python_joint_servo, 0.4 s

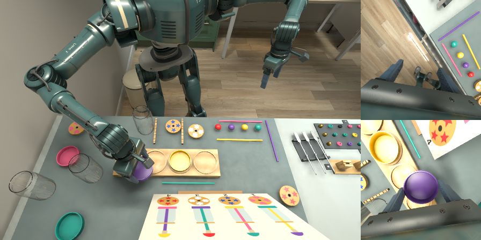R joints 64 65 -69 96 82 -80 -19, 484 -346 100, 12 13 -98, 74 -67 0, 83. L joints 93 71 -93 126 -99 85 -110, 392 292 164, 17 5 -98, 26 -97 0, 88. Torso joints 416. Base. Camera 718 -321 726, -47 26 -84, 45 89 2
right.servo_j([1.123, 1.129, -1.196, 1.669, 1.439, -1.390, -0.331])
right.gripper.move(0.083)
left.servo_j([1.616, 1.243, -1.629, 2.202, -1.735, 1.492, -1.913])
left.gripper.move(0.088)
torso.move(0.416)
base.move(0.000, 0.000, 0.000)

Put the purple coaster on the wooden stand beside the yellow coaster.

right.servo_j([1.066, 1.092, -1.218, 1.811, 1.367, -1.350, -0.160])
right.gripper.move(0.072)
left.servo_j([1.616, 1.242, -1.629, 2.203, -1.736, 1.492, -1.912])
